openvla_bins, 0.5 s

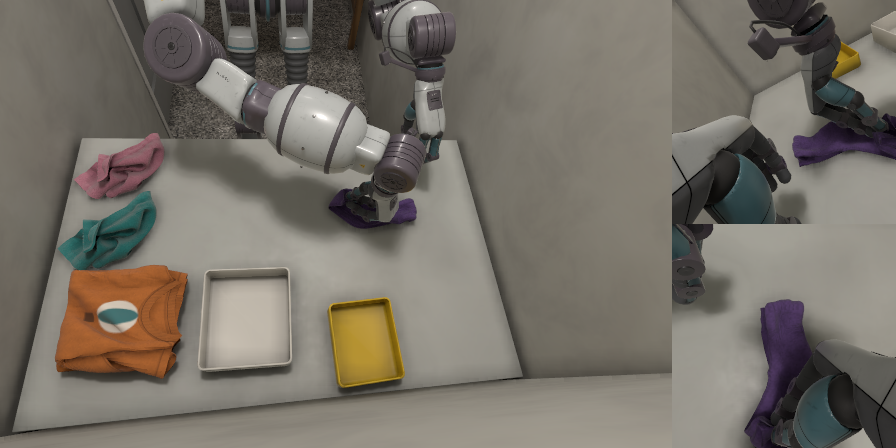R 48 -61 899, -63 -8 77, 50 71 49, 0, tips 20 47 154, 29 62 155, 6 61 154. L 190 -196 904, -13 41 90, -35 -87 35, 42, tips 21 -27 153, 30 -89 155, 6 -89 155. Base. Camera 822, 13 -41 -90

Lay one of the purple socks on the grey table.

128 128 127 118 139 121 57 125 91 138 129 162 135 127 148 132 128 128 128 128 128 128 89 128 128 128 128 128 128 128 128 128 128 128 128
